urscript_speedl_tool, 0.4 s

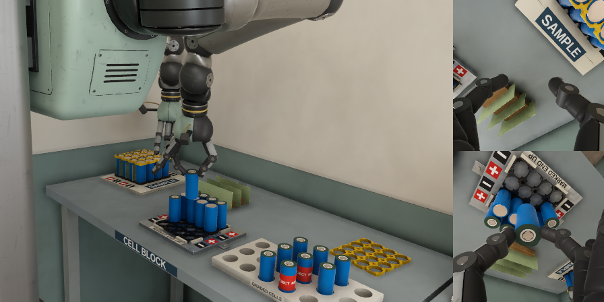R -68 333 1105, -2 98 17, -100 -4 8, 25, tips 0 -23 144, 23 87 141, 0 20 146, -23 78 145. L -157 358 1416, 0 100 0, 3 0 100, 46, tips 0 33 144, 23 -103 129, 0 -31 146, -23 -102 129. Base. Camera 511, 1 25 97, 100 -5 0

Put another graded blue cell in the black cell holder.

speedl(in_tool([-0.014, 0.047, 0.154, 0.00, -0.01, 0.01]), a=5) # right
rq_move(234) # right
set_thumb([0.000, 0.000, 0.000]) # right
set_index([0.000, 0.000, 0.000]) # right
set_middle([0.000, 0.000, 0.000]) # right
set_ring([0.000, 0.000, 0.000]) # right
speedl(in_tool([0.001, 0.001, 0.000, 0.00, 0.00, 0.00]), a=5) # left
rq_move(161) # left
set_thumb([0.000, 0.000, 0.000]) # left
set_index([0.000, 0.000, 0.000]) # left
set_middle([0.000, 0.000, 0.000]) # left
set_ring([0.000, 0.000, 0.000]) # left
set_base([0.000, 0.000, 0.000])
